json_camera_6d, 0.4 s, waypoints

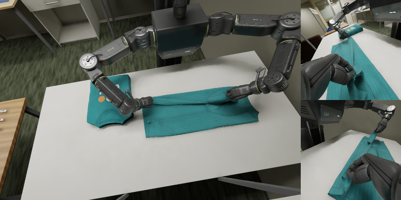R -21 -4 845, -1 -5 100, 99 -17 0, 0, tips 15 42 101, 18 51 107, 5 47 106, -10 41 103, -23 42 91. L 438 -42 753, 3 13 99, 97 -24 0, 0, tips 10 -43 100, 18 -45 105, 0 -47 105, -11 -40 103, -23 -42 92. Base. Camera 815, -8 -44 -89
{"right": {"position": [-0.021, -0.004, 0.845], "rotation": [-0.169, -0.984, -0.050, 0.986, -0.170, -0.001], "gripper": 0.000, "thumb": [0.015, 0.042, 0.101], "index": [0.018, 0.051, 0.107], "middle": [0.005, 0.047, 0.106], "ring": [-0.010, 0.041, 0.103], "little": [-0.023, 0.042, 0.091]}, "left": {"position": [0.438, -0.042, 0.753], "rotation": [-0.240, -0.962, 0.128, 0.970, -0.242, 0.003], "gripper": 0.000, "thumb": [0.010, -0.043, 0.100], "index": [0.018, -0.045, 0.105], "middle": [0.000, -0.047, 0.105], "ring": [-0.011, -0.040, 0.103], "little": [-0.023, -0.042, 0.092]}, "base": [0.000, 0.000, 0.000]}

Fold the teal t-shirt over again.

{"right": {"position": [-0.024, -0.030, 0.849], "rotation": [-0.168, -0.985, 0.027, 0.986, -0.168, -0.001], "gripper": 0.000, "thumb": [0.019, 0.069, 0.082], "index": [0.016, 0.025, 0.094], "middle": [0.004, 0.035, 0.099], "ring": [-0.010, 0.041, 0.103], "little": [-0.023, 0.042, 0.091]}, "left": {"position": [0.432, -0.104, 0.753], "rotation": [-0.285, -0.938, 0.197, 0.958, -0.288, 0.015], "gripper": 0.000, "thumb": [0.018, -0.068, 0.082], "index": [0.016, -0.025, 0.094], "middle": [0.004, -0.036, 0.099], "ring": [-0.010, -0.041, 0.103], "little": [-0.023, -0.042, 0.092]}, "base": [0.000, 0.000, 0.000]}
